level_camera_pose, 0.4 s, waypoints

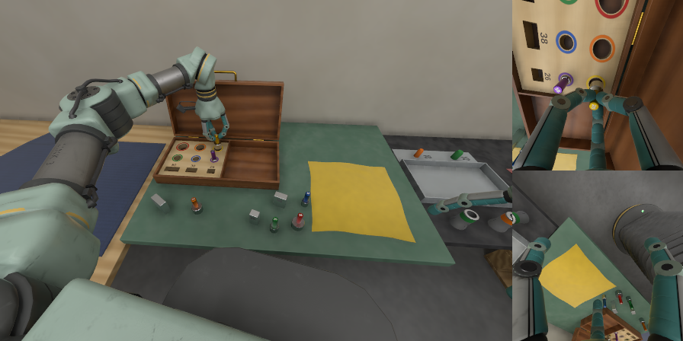R 400 330 137, -1 100 0, -96 -1 -26, 142, tips 0 -82 147, 71 41 147, -71 41 147. L -150 451 573, 0 100 0, -59 0 81, 6, tips 0 6 145, 11 -5 146, -13 -7 146. Base. Head 15 48. Camera 1388, 0 75 67, 100 0 0
R600583284499600500404499474142t500500500i500500500m500500500 L463613393500600500441500581006t500500500i500500500m500500500 B500500500 E500500

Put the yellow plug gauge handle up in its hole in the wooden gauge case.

L462613393500600500441500581017t500486492i467509476m532512477 E499500
